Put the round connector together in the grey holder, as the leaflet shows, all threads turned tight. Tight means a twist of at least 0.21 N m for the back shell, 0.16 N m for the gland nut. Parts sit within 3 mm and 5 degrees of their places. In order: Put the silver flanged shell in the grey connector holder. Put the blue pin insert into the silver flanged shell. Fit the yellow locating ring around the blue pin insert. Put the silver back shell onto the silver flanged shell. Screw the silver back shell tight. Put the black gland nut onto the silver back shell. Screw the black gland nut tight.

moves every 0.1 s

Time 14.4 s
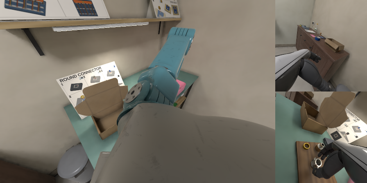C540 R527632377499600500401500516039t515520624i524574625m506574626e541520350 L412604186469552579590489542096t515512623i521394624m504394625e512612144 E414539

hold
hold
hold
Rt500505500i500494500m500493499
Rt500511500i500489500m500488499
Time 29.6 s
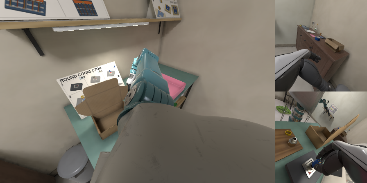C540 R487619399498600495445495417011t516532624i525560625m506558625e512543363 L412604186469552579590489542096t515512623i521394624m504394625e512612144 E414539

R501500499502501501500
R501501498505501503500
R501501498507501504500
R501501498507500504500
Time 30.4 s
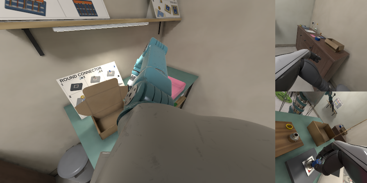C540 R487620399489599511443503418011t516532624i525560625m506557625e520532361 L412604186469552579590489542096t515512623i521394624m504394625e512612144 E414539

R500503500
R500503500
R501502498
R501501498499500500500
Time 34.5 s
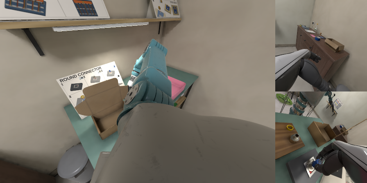C540 R488622398493599508444502417012t515532624i524560625m507558625e520533361 L412604186469552579590489542096t515512623i521394624m504394625e512612144 E414539

R499502502494500496500
R498502504493500495500
R497502505493499495500
R497503504494500495500
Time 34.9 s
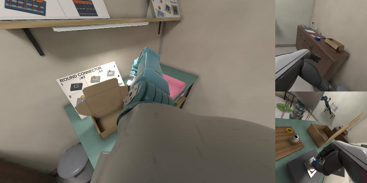C540 R487622399499600497444497417012t515532624i524560626m507558625e513541363 L412604186469552579590489542096t515512623i521394624m504394625e512612144 E414539

R498504501
R500505500499500499500
R500505500
R500506501
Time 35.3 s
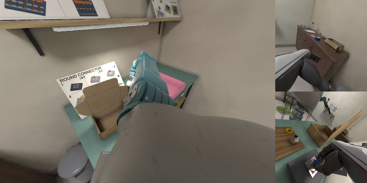C540 R487625399501600495444497417012t515532624i524560626m507558626e510546363 L412604186469552579590489542096t515512623i521394624m504394625e512612144 E414539

R500506500
R500505500
R500504500
hold
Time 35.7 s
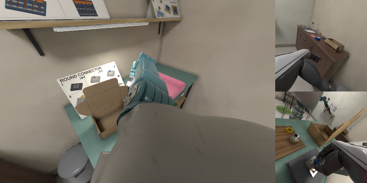C540 R487626399501600495444497417011t516532624i524560625m506558625e509548363 L412604186469552579590489542096t515512623i521394624m504394625e512612144 E414539

hold
R500496501
R500489501
R500484500
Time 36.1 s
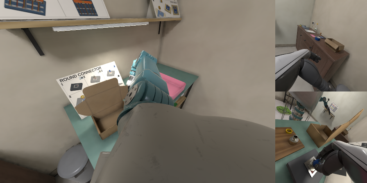C540 R487623399501600495444497417012t516532624i524560626m507558625e510546363 L412604186469552579590489542096t515512623i521394624m504394625e512612143 E414539

R500484499
R500491500
R500497500
R500500500
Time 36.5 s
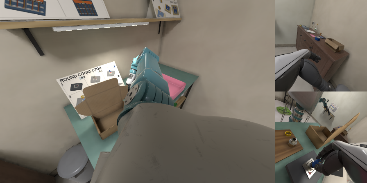C540 R487619399501600496444497417012t516532624i524560626m507558626e512542363 L412604186469552579590489542096t515512623i521394624m504394625e512612144 E414539

hold
Rm500496498
R501500499503500503500
R502501498506500506500
R503500498506500506500
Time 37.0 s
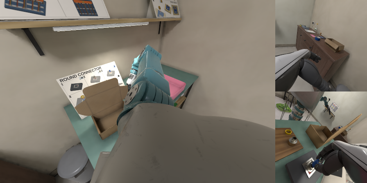C540 R487620399497600500444498417012t516532624i524560625m507558625e515538362 L412604186469552579590489542096t515512623i521394624m504394625e512612144 E414539

R502500498506500506500
R501501498507500507500
R501501498506500507500
R502502499
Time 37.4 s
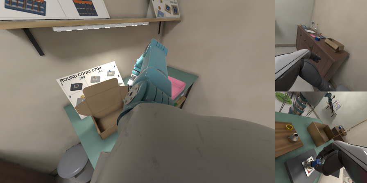C540 R488620398487599509444501417012t516532624i524560625m507558625e521533361 L412604186469552579590489542096t515512623i521394624m504394625e512612144 E414539

R501503500501500501500
R500503500
R500502499
R501502498
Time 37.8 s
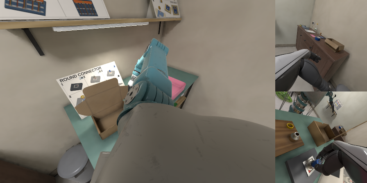C540 R488621398486599510444501417012t516532624i524560625m507558625e521533361 L412604186469552579590489542096t515512623i521394624m504394625e512612144 E414539

hold
R501500499498500499500
R500500500496500497500
R498502502494500495500
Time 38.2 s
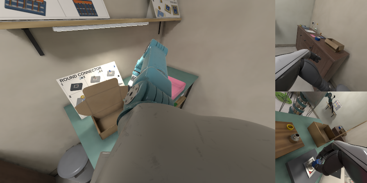C540 R488621398488599508444500417012t516532624i524560625m507558625e520534361 L412604186469552579590489542096t515512623i521394624m504394625e512612144 E414539

R497503504492500494500
R497503504493500495500
R498503503494500496500
R499503502
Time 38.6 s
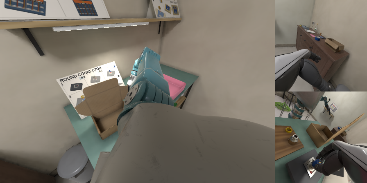C540 R487622399496600497444495418012t516532624i524560625m507558625e512543363 L412604186469552579590489542096t515512623i521394624m504394625e512612144 E414539

R499505501499500499500
R500506500
R500506500
R500505500
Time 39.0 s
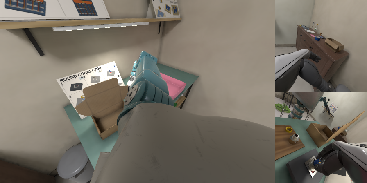C540 R487625399496600496444495418012t516532624i524560625m507558625e510546363 L412604186469552579590489542096t515512623i521394624m504394625e512612144 E414539

R500505500
hold
R500502500
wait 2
Rt501507498i499494498m500498500
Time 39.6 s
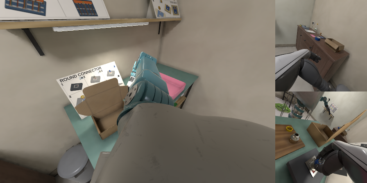C540 R487626399496600496444495418011t516532624i524560625m507558625e510547363 L412604186469552579590489542096t515512623i521394624m504394625e512612144 E414539

Rt499500500i500499500m500499500
Rt500499500i500501500m500501500
Rt500499500i500502500m500502500
Rt500499500i500503500m500503500
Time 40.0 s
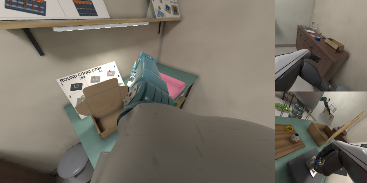C540 R487626399496600496444495418015t515530624i524561626m506558624e510547363 L412604186469552579590489542096t515512623i521394624m504394625e512612144 E414539

Rt500498500i500503500m500504501
Rt500491500i500509500m500513501
Rt500490500i500510500m500518501
Rt500494500m500517501
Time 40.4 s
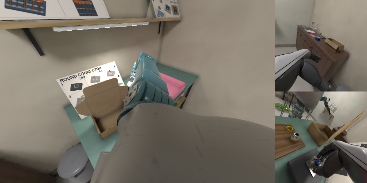C540 R487626399496600496444495418032t515523624i524570626m506570625e510547363 L412604186469552579590489542096t515512623i521394624m504394625e512612144 E414539

Rm500505500
Rm500498500
hold
hold
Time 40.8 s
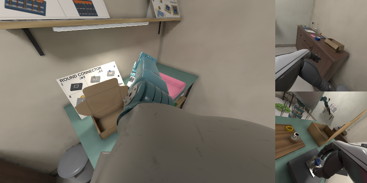C540 R487626399496600496444495418037t515521624i524573626m506574625e510547363 L412604186469552579590489542096t515512623i521394624m504394625e512612144 E414539

R500499500
R500498500
R500496500
hold
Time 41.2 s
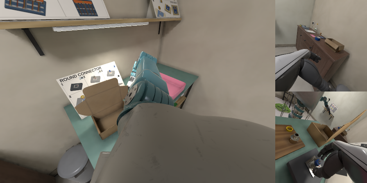C540 R487625399496600496444495418037t515521624i524573626m506573625e510546363 L412604186469552579590489542096t515512623i521394624m504394625e512612144 E414539

hold
R500500500
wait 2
Rt500505500i499493499m500495500
Rt500510500i499487499m500489500
Rt500511500i500487500m500489500
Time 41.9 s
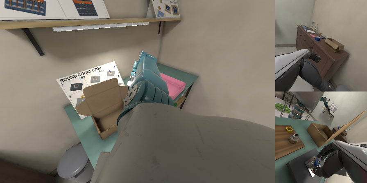C540 R487625399496600496444495418027t515525624i524567625m506568625e510546363 L412604186469552579590489542096t515512623i521394624m504394625e512612144 E414539

Rt500510500i500493500m500489500
Rt500503500i500496500m500495500
Rt500499500i500498500m500501500
Rt501503499i499496499m500500499
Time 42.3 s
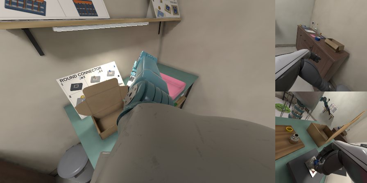C540 R487625399496600496444495418015t515530625i524561626m506561625e510546363 L412604186469552579590489542096t515512623i521394624m504394625e512612144 E414539

Rt501509497i499495498m500497498
Rt501507498m500497499
Rt501505499i499497499m500499500
R500500500501500499500t501506498i499496498m500498499
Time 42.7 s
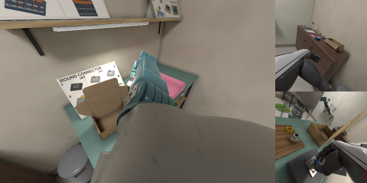C540 R487625399496600496444495418014t515531624i524560625m507560625e510546363 L412604186469552579590489542096t515512623i521394624m504394625e512612144 E414539

R500501499503500497500i499496499
R500501499504500497500t501507498i499494499m500497499
R501501500502500498500
R501501501501501499500
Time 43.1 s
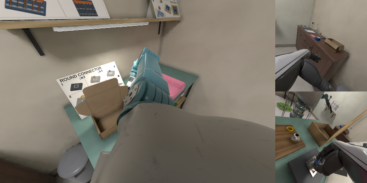C540 R487625399500600500444500417013t515531624i524560626m507560624e512543363 L412604186469552579590489542096t515512623i521394624m504394625e512612144 E414539

R501501501500503500500t501508498
R501500500500504500500t501510498i499494498m499497499
R500501500500504500500i499493498m499496499
R500501500500503500500t502511497
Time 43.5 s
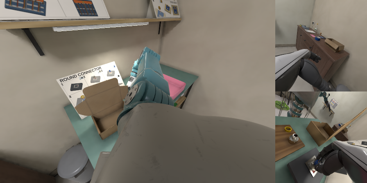C540 R487625399500600500440500420013t514532624i524559626m506560625e513542363 L412604186469552579590489542096t515512623i521394624m504394625e512612144 E414539

hold
hold
R500501501500504500500
R500501500500507500500
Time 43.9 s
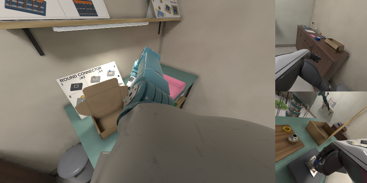C540 R487625399500600500437500423012t514532624i524559626m506559625e514541363 L412604186469552579590489542096t515512623i521394624m504394625e512612144 E414539

R501501500500509500500
R501501500500508500500
R500501500500505500500
hold
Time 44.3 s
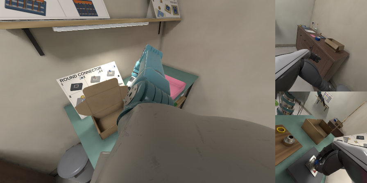C540 R488625399500600500429500430012t514532624i524559626m506560625e516539362 L412604186469552579590489542096t515512623i521394624m504394625e512612144 E414539

hold
Rt502507498i499495498m500497499
Rt501503499i500498499m500499499
Rt500499500i500501500m500501500
Rt500499500i500501500
Rt500498500i500502500m500502500
R500500500t500498500i500503500m500503500
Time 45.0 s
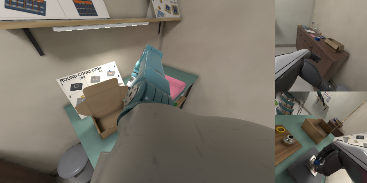C540 R488625399500600500429500430017t514530624i525562626m506562625e516539362 L412604186469552579590489542096t515512623i521394624m504394625e512612144 E414539

Rt500494500i500507500m500507500
Rt501490500i499512499m500511500
Rt501493500i499509499
Ri499505500
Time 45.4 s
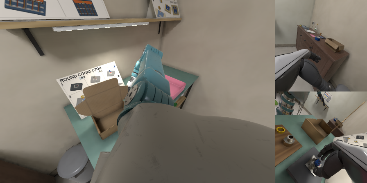C540 R488625399500600500429500430035t515522624i524572625m506572625e516539362 L412604186469552579590489542096t515512623i521394624m504394625e512612144 E414539

hold
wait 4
R500499500
hold
R500498500
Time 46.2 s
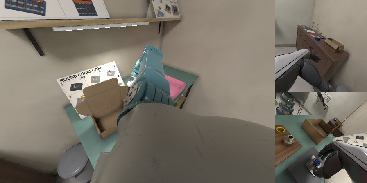C540 R488625399500600500429500430037t515521624i523573625m506573625e516538362 L412604186469552579590489542096t515512623i521394624m504394625e512612144 E414539

R500497500
hold
hold
hold
R501489500500496500500
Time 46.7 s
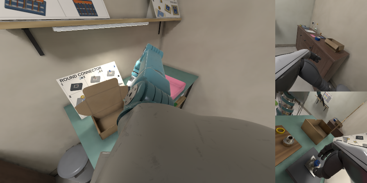C540 R488624399500600500429500430037t515521624i523573625m506573625e516538362 L412604186469552579590489542096t515512623i521394624m504394625e512612144 E414539

R501479499500490500500
R502480497500479500500
R504487494500468500500
R508494490500461499500
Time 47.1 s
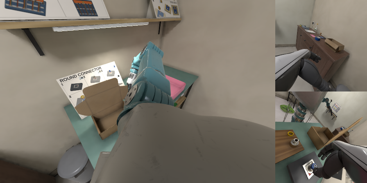C540 R489617397500600500453500412037t515521624i523573625m506573625e516536362 L412604186469552579590489542096t515512623i521394624m504394625e512612144 E414539

R513499483500461499500
R523502471500468500500
R532503460499476500500e526469491
R537504453499485500500e530468488
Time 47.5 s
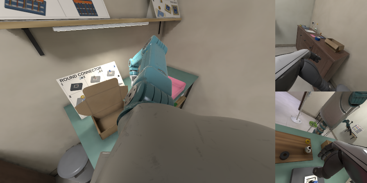C540 R498617386500600500500500400037t515521624i523573625m506573625e521528360 L412604186469552579590489542096t515512623i521394624m504394625e512612144 E414539

R537505452499492500500
R536506454499496500500
R533509459500496500500
R523512470500496500500
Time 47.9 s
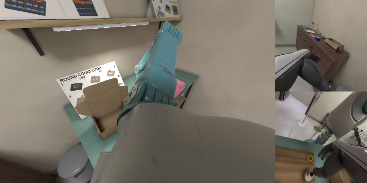C540 R513620366500600501511501401037t515521624i523573625m506573625e530517354 L412604186469552579590489542096t515512623i521394624m504394625e512612144 E414539

R513514483499496499500
R506510493
R502504498
hold
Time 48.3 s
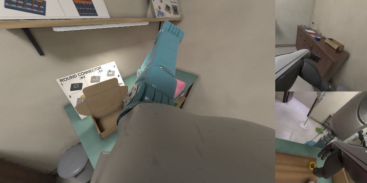C540 R517624361500600500514500401037t515521624i523573625m506573625e531517354 L412604186469552579590489542096t515512623i521394624m504394625e512612144 E414539

hold
R499512500
R500524499
R500527500
